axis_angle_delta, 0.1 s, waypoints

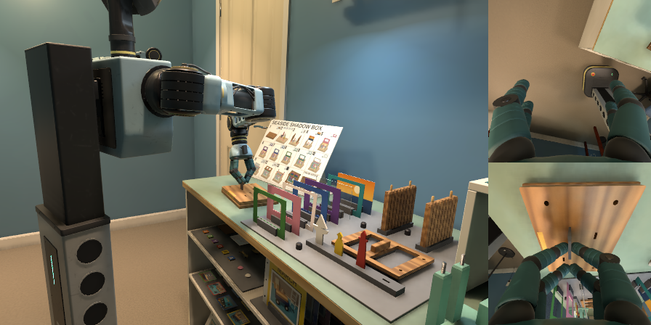R 473 -38 889, -14 -31 -94, 91 -41 -1, 0, tips 19 -8 131, 19 9 131, -19 6 131, -19 -7 131. L 385 422 1132, 0 0 -100, 0 -100 0, 112, tips 19 66 131, 19 -66 131, -19 -66 131, -19 66 131. Base. Camera -343 -822 1203, 70 68 -21, 69 -72 2

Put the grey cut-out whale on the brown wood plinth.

right position: 0.0 0.0 0.0; rotation: -0.62 -0.67 0.41 0.5; gripper: 1.2; thumb: 0.0 -0.7 0.0; index: 0.0 0.7 0.0; middle: 0.0 0.7 0.0; ring: 0.0 -0.6 0.0
left position: 0.0 0.0 0.0; rotation: 0.72 -0.69 0.04 0.1
base: 0.0 0.0 0.0
